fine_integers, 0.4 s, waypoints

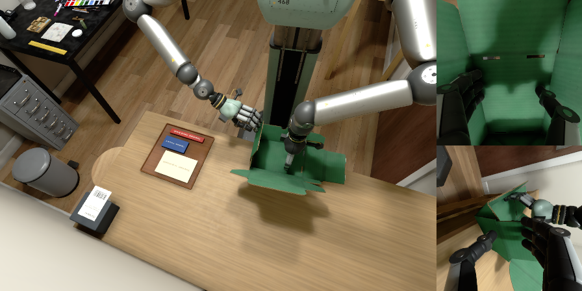R 390 -90 934, 14 83 -55, 11 54 84, 42, tips 0 -31 145, 23 28 146, 0 29 147, -23 29 147. L 428 75 840, 0 -1 -100, 100 -8 0, 93, tips 0 56 146, 23 -55 147, 0 -55 147, -23 -53 147. Base. Camera 915 12 1774, -43 -22 -88, -29 95 -9
39035,-8996,93443,2489,26851,14565,4246,0,-3090,14531,2303,2837,14591,0,2926,14665,-2303,2943,14666,42845,7520,84002,23067,21313,-113,9341,0,5650,14560,2303,-5539,14678,0,-5461,14690,-2303,-5315,14671,0,0,0

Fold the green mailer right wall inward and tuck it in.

39955,-7471,93139,3248,27553,12570,4285,0,-3091,14543,2303,2878,14636,0,3000,14709,-2303,2907,14647,42244,7954,82603,23203,21060,-23,9631,0,5245,14558,2303,-5401,14640,0,-6162,14669,-2303,-5819,14626,20,10,2
